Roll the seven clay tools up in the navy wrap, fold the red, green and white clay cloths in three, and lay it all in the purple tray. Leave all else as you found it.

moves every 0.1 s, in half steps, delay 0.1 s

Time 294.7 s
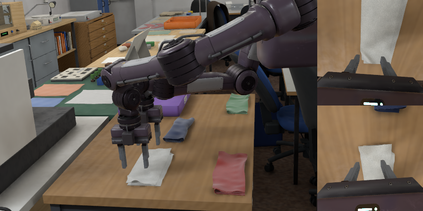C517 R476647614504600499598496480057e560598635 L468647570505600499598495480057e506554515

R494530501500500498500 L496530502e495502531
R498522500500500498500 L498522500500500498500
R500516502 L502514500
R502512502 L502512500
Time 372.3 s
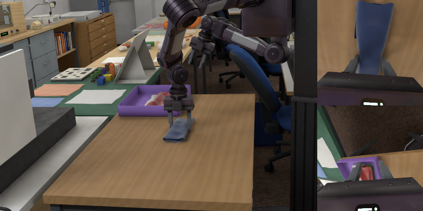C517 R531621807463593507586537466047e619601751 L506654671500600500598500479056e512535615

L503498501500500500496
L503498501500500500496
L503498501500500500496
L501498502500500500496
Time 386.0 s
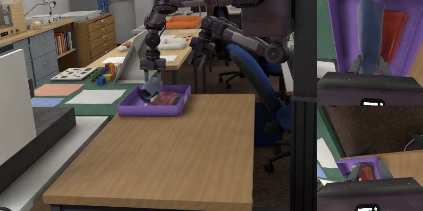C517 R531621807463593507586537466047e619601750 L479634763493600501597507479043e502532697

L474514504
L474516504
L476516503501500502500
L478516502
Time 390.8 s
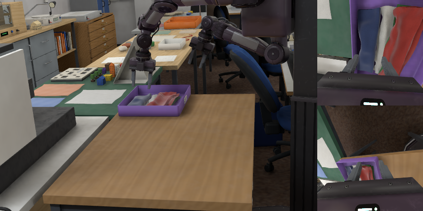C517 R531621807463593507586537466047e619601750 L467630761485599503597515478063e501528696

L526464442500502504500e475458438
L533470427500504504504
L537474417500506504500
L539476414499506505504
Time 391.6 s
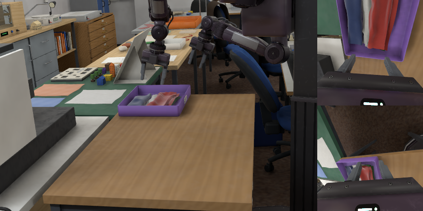C517 R531621807463593507586537466047e619601750 L481619730477597504593523472079e494516664

L540476415499506505500e512486418
L539476414499506505504e517492415
L538476415499506505500e523494417
L537478417499504505503e528500414
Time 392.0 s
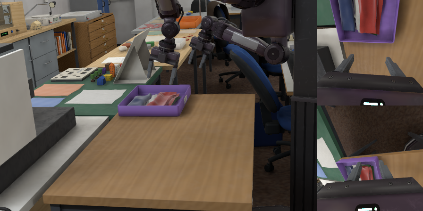C517 R531621807463593507586537466047e619601751 L491613708472596505590528468087e498512640

L534482428498504504500e528508423
L529484443499504503500e529510436
L518490464499502503500e520506460
L510494482
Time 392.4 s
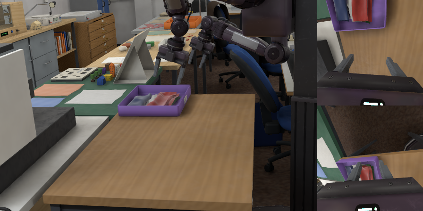C517 R531621806463593507586537466047e619601751 L496610695470595506589530466090e505514625

hold
hold
hold
hold
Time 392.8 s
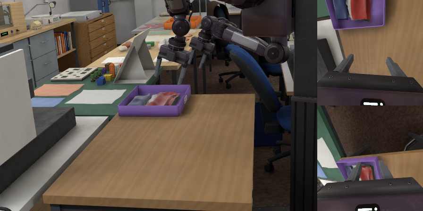C517 R531621807463593507586537466047e619601751 L497610695470595505589530465090e505514625

hold
hold
hold
hold
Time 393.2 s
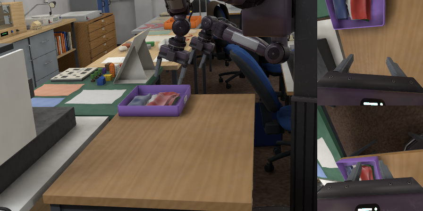C517 R531621807463593507586537466047e619601751 L497609695470595505589530465090e505514625

hold
hold
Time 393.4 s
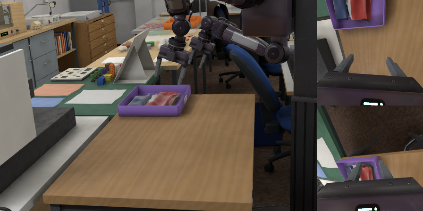C517 R531621807463593507586537466047e619601751 L497609695470595505589530465090e505514625

hold
hold
hold
hold
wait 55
done
